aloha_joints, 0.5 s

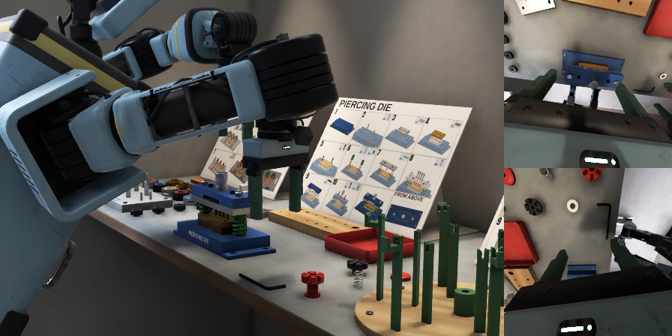R joints 149 52 -107 127 105 -84 146, 410 -214 117, 0 1 -100, -96 -28 0, 80. L joints 143 23 -86 100 -69 98 -101, 459 60 216, 0 0 -100, 0 -100 0, 110. Torso joints 324. Base. Camera -185 -1345 384, 43 89 -15, 90 -44 0
[2.498, 0.394, -1.502, 1.740, -1.206, 1.712, -1.757, 1.00, 2.592, 0.909, -1.859, 2.213, 1.835, -1.464, 2.542, 0.73, 0.324, 0.000, 0.000, 0.000]

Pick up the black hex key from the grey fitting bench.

[2.498, 0.394, -1.502, 1.740, -1.206, 1.713, -1.757, 1.00, 2.539, 0.940, -1.820, 2.278, 1.797, -1.475, 1.751, 0.73, 0.324, 0.000, 0.000, 0.000]
